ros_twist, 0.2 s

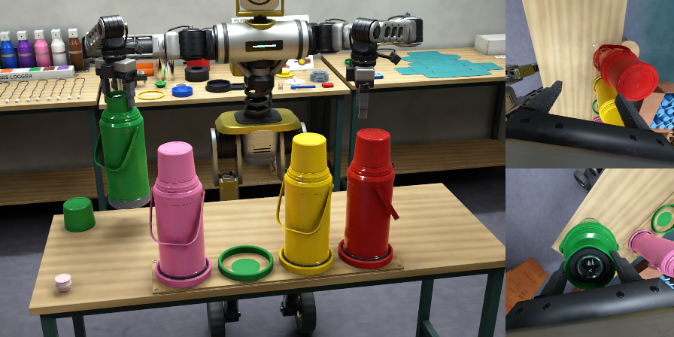R 290 -449 407, 0 1 -100, 60 80 1, 74. L 489 201 410, 1 0 -100, 97 -22 1, 97. Base. Camera 2063 -329 973, -90 13 -41, 15 99 -1

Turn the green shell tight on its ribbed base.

right_twist: {linear: {x: -0.057, y: -0.222, z: 0.011}, angular: {x: -0.02, y: 0.01, z: 0.11}}
right_gripper: {position: 0.064}
left_twist: {linear: {x: 0.000, y: 0.000, z: 0.000}, angular: {x: 0.00, y: 0.00, z: 0.00}}
left_gripper: {position: 0.097}
cmd_vel: {linear: {x: 0.000, y: 0.000}, angular: {z: 0.00}}
